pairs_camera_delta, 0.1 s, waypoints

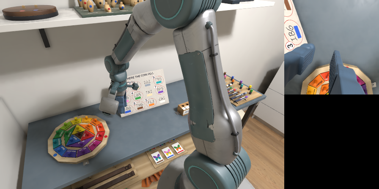R -100 77 770, 0 81 59, -11 58 -81, 32. Base. Camera 1467, 1 -80 -59

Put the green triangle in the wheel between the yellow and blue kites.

done
